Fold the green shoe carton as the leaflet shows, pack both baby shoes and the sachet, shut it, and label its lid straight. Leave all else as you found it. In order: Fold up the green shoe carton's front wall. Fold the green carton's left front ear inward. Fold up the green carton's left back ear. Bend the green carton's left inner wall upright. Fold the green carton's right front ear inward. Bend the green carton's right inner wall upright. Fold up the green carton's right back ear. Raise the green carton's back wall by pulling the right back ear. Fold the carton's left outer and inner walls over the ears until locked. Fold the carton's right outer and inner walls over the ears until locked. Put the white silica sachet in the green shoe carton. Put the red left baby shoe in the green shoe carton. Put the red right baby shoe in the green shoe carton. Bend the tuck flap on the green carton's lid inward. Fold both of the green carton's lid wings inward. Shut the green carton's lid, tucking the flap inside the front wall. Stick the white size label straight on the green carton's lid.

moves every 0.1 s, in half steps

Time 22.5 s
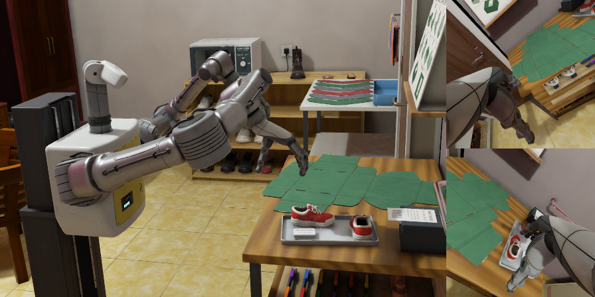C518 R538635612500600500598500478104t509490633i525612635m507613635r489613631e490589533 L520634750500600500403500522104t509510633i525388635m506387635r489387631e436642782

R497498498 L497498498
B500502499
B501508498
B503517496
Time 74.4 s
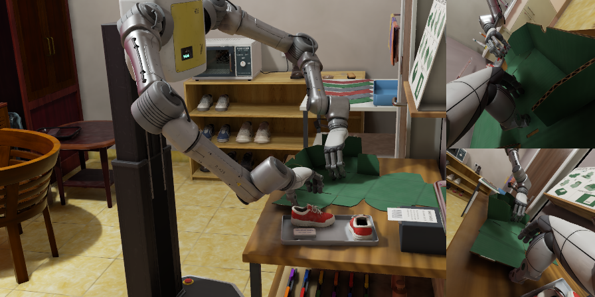C518 R557665628528590533557457569073t511504634i525594636m507594635r489594631e462581581 L592669689522596484544505590048t513481633i525416635m506418635r489416631e575579792

R520474539495496503500t500499500
R523456542492494507500
R527454547488492511500t501504500
R531466558484490513500t501505500
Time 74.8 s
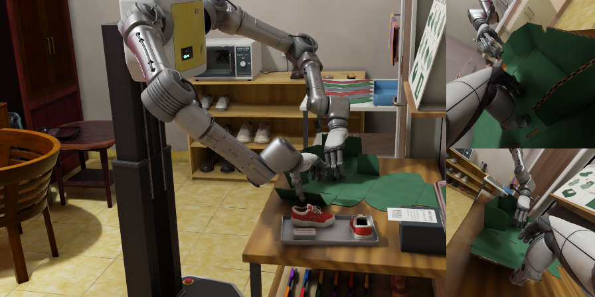C518 R560658635522593529557464574075t511502634i525594636m507594635r489594631e469574580 L592669689522596484544505590048t513481633i525416635m506418635r489416631e575579792

R534474563482488513500t501506500
R534486563480490515500t501506500
R534500563480492515500t501507500
R534514563483494512500t501507501
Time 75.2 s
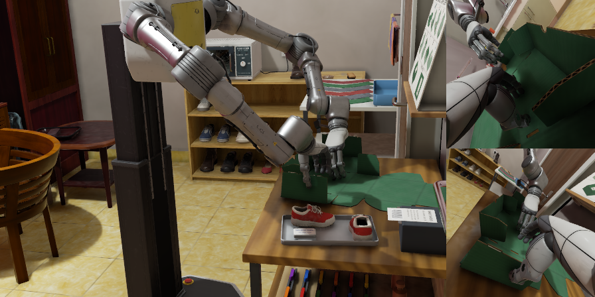C518 R566656649510598515554482582072t511506633i525594636m507594635r489594631e488561583 L592669689522596484544505590048t513481633i525416635m506418635r489416631e575579792

R532524559489498507500t501507501
R530534552496500505500
R525544543t501506500
R519540531
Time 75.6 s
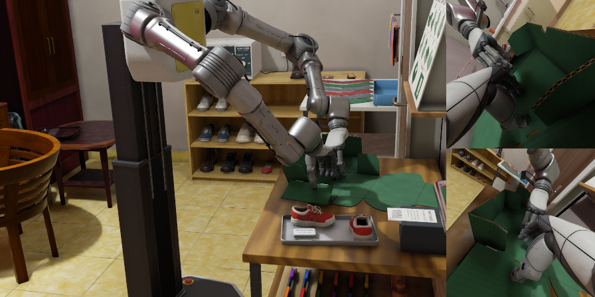C518 R571663658507599512554486583069t512509634i525594636m507594635r489594631e500563592 L592669689522596484544505590047t514481633i525416635m506418635r489416631e575579792

R509524515t501506500
R496504486t501504500
R477494451501500498500t500503500
R463492427507502495500t500499500
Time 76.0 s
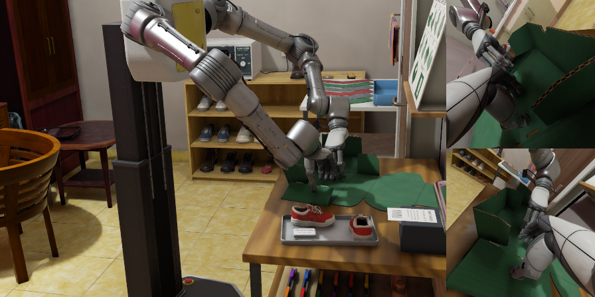C518 R570663655508599512554486583064t512513634i525594636m507594635r489594631e498565591 L592669689522596484544505590047t514480633i525416635m506418635r489416631e575579792

R458498418512504492500
R466504430512504492500t499497500
R483504463t499497500
R499502492503502500500t499497500
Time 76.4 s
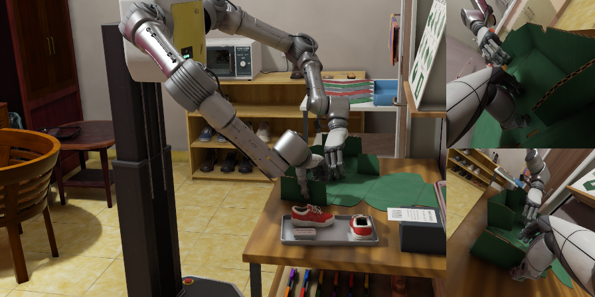C518 R563663642513597518555478581067t512510634i525594636m507594635r489594631e483569583 L592669689522596484544505590048t513481633i525416635m506418635r489416631e575579792

hold
hold
hold
R503522505499498502500
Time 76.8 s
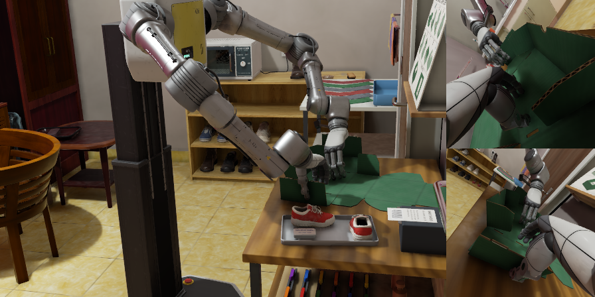C518 R564663643513598518555478580069t512509634i525594636m507594635r489594631e483569583 L592669689522596484544505590047t514481633i525416635m506418635r489416631e575579792

R508538512498498503500
R511532519496496502500
R512512520496496502500
R510496516496498502500
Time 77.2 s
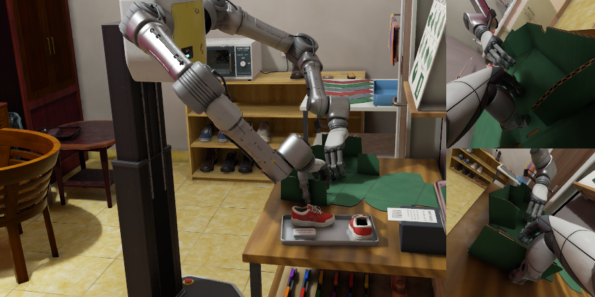C518 R565668646511598516554481582074t511504633i525594636m507594635r489594631e487571587 L592669689522596484544505590047t513481633i525416635m506418635r489416631e575579792

R508486512498498503500
R509470515t501507501
R512456517t501508501
R514452524500500500500t502510501
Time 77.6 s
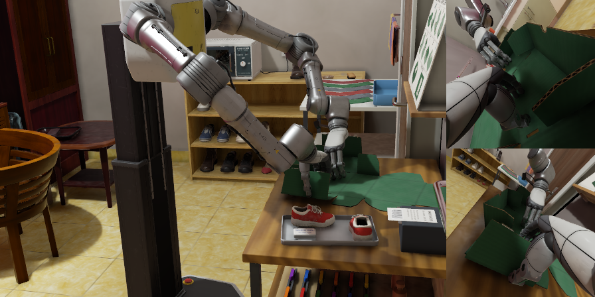C518 R566661648510598515553483583076t511502634i525594636m507594635r489594631e491566586 L592669689522596484544505590048t513481633i525416635m506418635r489416631e575579792

R518452529t502512501
R521458532t502513500
R521466532t502515500
R514482524t503516500
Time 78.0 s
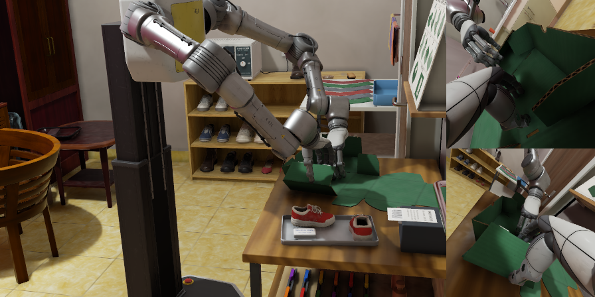C518 R569654653509599514554483583075t511502633i525594636m507594635r489594631e495558587 L592669689522596484544505590048t513481633i525416635m506418635r489416631e575579792

R507488511t503516500
R499460494500500500500t503517500
R499428479498502503500
R523434462498514503500t500503500
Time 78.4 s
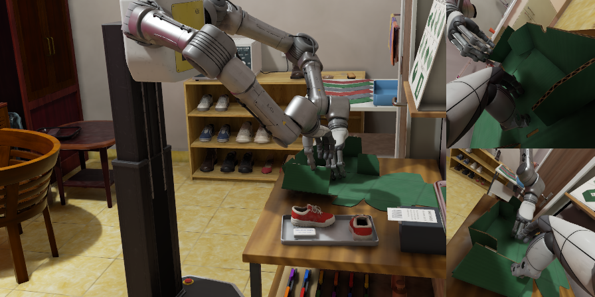C518 R569643651509599512555485582059t513519633i525594636m507594635r489594631e495549585 L592669689522596484544505590047t514481633i525416635m506418635r489416631e575579792

R553464450500528503500t499493501
R569488445500536503500t498490501
R574498446500538500500t499492500
R566514453502536494500
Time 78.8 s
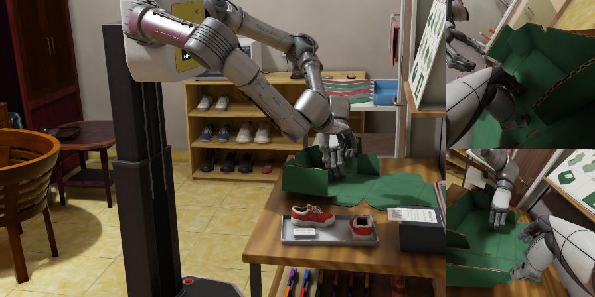C518 R581640641510599510572486568068t512510634i525594636m507594635r489594631e497545585 L592669689522596484544505590047t514481633i525416635m506418635r489416631e575579792

R552532460505534491500
R534562471506526489500
R518590484505516491500
R507608495502508494500
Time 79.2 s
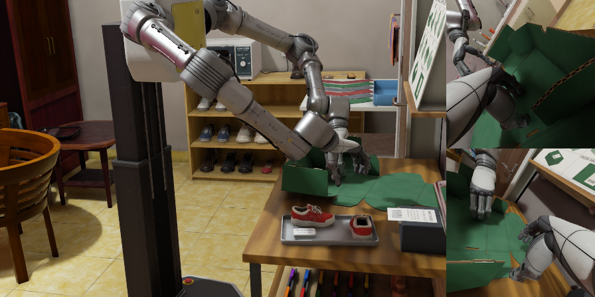C518 R589654635518598512582479553069t512508634i525594636m507594635r489594631e493563587 L592669689522596484544505590047t514481633i525416635m506418635r489416631e575579792

R504606501
R502570504
R500528503
hold
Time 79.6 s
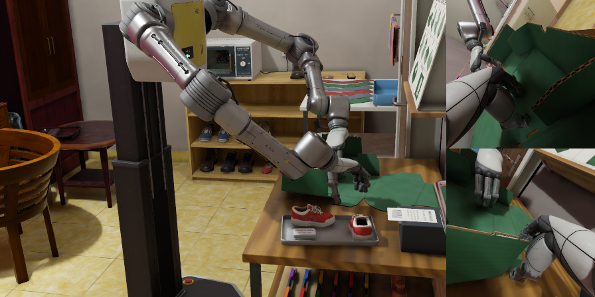C518 R589666635519598512583478552069t512508634i525594636m507594635r489594631e491577592 L592669689522596484544505590047t514481633i525416635m506418635r489416631e575579792

hold
R505514504
R505524509
R508520516
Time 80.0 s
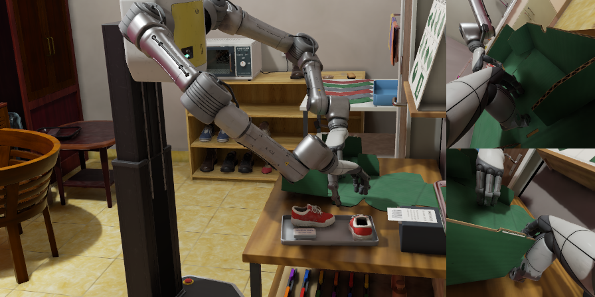C518 R590668636519598512583478552069t512508634i525594636m507594635r489594631e491579593 L592669689522596484544505590047t514481633i525416635m506418635r489416631e575579792

R511508519
R511508519
R510506516t501504501
R507502513
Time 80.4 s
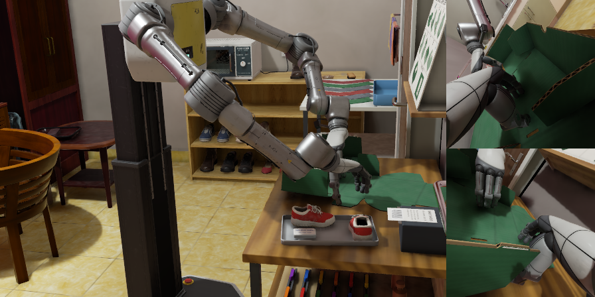C518 R591668639518598511583479552075t511503634i525594636m507594635r489594631e494579595 L592669689522596484544505590047t513481633i525416635m506418635r489416631e575579792

R505498509t501508501
R503496505504500498500t501509501
R503490505t502511500
R504478508t502512500
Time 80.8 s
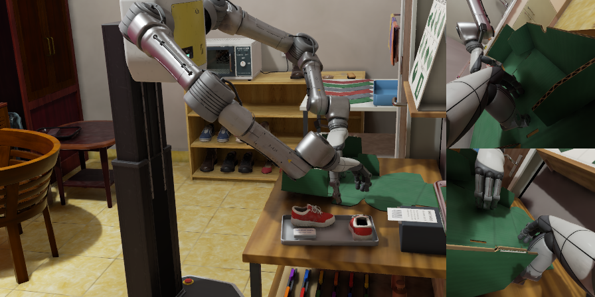C518 R591666639519598512582478552075t511502634i525594636m507594635r489594631e493579594 L592669689522596484544505590047t513481633i525416635m506418635r489416631e575579792

R507464513t502513500
R511460519t502514500
R514462524t502515500
R516468531t503517500
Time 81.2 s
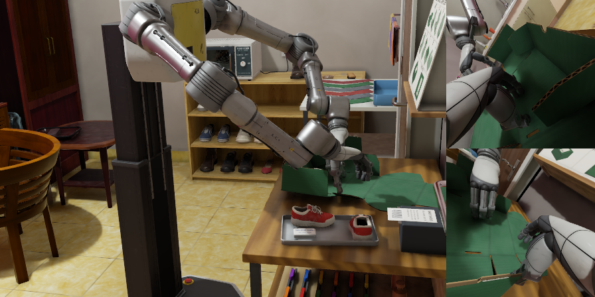C518 R592659641519598511582478552076t511502633i525594636m507594635r489594631e495572592 L592669689522596484544505590048t513481633i525416635m506418635r489416631e575579792

R518472535t503518500
R520478539503496500500t503519500
R517486537504494498500t503520500
R499498502506498492500t504521500
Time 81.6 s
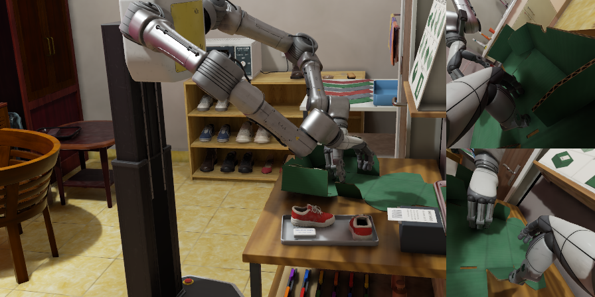C518 R595652647519598512581478554074t511504634i525594636m507594635r489594631e500566593 L592669689522596484544505590048t513481633i525416635m506418635r489416631e575579792

R477514461510502487500t504522500
R469530437514504483500t503519499
R469542437513504480500t500502500
R475558457512504482500t498488501
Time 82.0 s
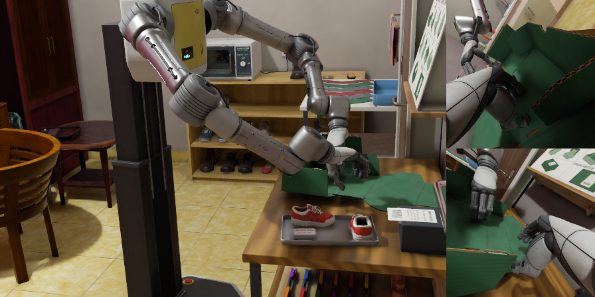C518 R589658635529594519579465550056t514521634i525594636m507594635r489594631e484579589 L592669689522596484544505590047t514481633i525416635m506418635r489416631e575579792

R488570483510502485500t498486501
R498552499t498490500
R503522500
hold
